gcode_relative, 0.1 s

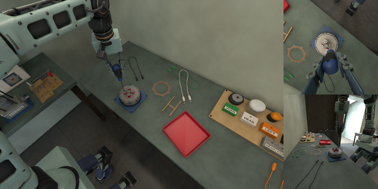R 521 129 259, 1 2 -100, -81 59 0, 31. Base. Camera 316 -253 689, 35 41 -84, 66 -75 -9

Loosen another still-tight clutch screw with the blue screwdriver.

G91 G1 X0.9 Y0.1 Z-0.9 A0.0 B0.0 C0.0 S1.1
